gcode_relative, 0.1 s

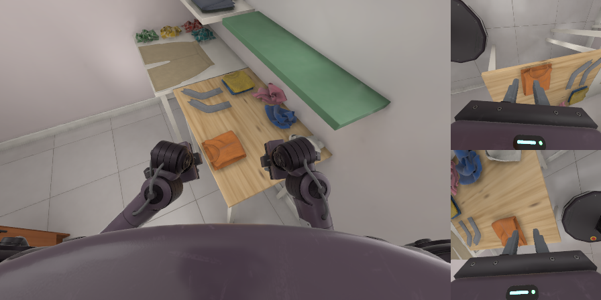R 390 -146 213, 38 5 -93, -91 -14 -38, 30. L 381 110 212, 37 -7 -93, 90 28 34, 30. Base. Head 0 58. Camera 122 2 729, 53 0 -85, 0 -100 0

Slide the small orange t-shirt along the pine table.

T1 G91 G1 X3.0 Y1.0 Z-2.7 A0.0 B0.3 C0.2 S30.3
T2 G91 G1 X2.0 Y-2.0 Z-2.7 A0.0 B0.3 C0.2 S30.1
